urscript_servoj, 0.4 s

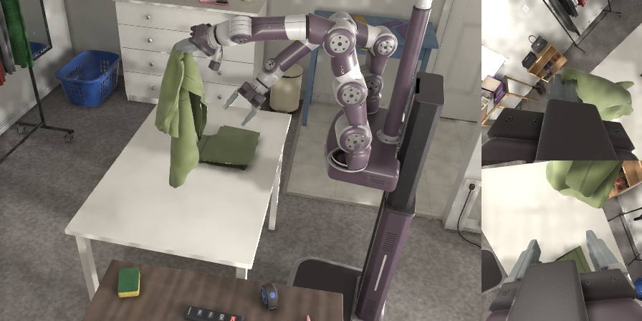R joints -23 -9 67 74 60 15 -119, 501 47 341, 50 45 -74, 86 -18 48, 81. L joints 14 13 -5 88 45 29 -101, 616 252 667, 89 -13 -43, -42 -59 -69, 4. Torso joints 808. Base. Camera 26 1530 1264, 23 -77 -59, -95 -31 3
servoj([-0.3943, -0.1545, 1.1728, 1.2829, 1.0484, 0.2549, -2.0727]) # right
rq_move(35) # right
servoj([0.2490, 0.2302, -0.0885, 1.5291, 0.7776, 0.5105, -1.7644]) # left
rq_move(243) # left
set_torso([0.808])
set_base([0.000, 0.000, 0.0000])

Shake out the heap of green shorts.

servoj([-0.3944, -0.1553, 1.1735, 1.2830, 1.0489, 0.2548, -2.0732]) # right
servoj([0.2495, 0.2282, -0.0878, 1.5309, 0.7840, 0.5086, -1.7691]) # left
rq_move(246) # left
